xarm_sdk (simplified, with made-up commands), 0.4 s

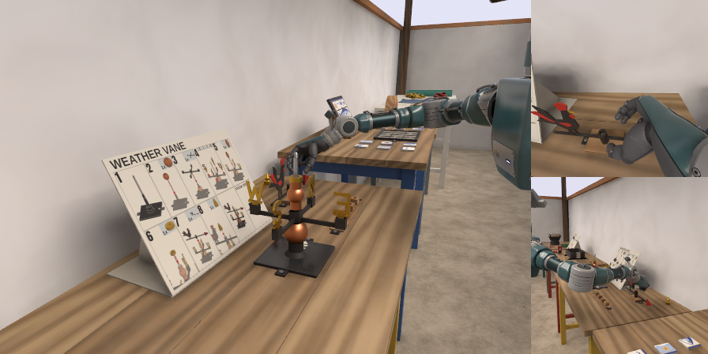R 618 -291 100, 23 63 -74, 94 -34 0, 44, tips 15 17 124, 23 76 125, 6 76 125, -10 40 66, -21 39 59. Base. Camera 400 921 429, 26 -93 -28, -97 -26 -2
arm.set_servo_cartesian([617.9, -291.5, 99.7, 179.8, -41.8, 70.2])
arm.set_gripper_position(390)
arm.move_thumb(15.2, 16.8, 124.4)
arm.move_index(23.3, 75.6, 125.2)
arm.move_middle(6.3, 76.1, 125.1)
arm.move_ring(-9.6, 40.5, 66.0)
arm.move_little(-21.4, 38.9, 59.4)
base.move(0.0, 0.0, 0.0)

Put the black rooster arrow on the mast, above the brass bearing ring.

arm.set_servo_cartesian([625.0, -283.2, 88.8, 179.8, -41.8, 70.2])
arm.set_gripper_position(351)
arm.move_thumb(14.3, 18.3, 124.4)
arm.move_index(24.3, 74.8, 125.1)
arm.move_middle(6.2, 75.9, 125.1)
arm.move_ring(-10.6, 40.5, 66.0)
arm.move_little(-20.5, 38.9, 58.8)
base.move(-0.1, 0.3, 0.0)
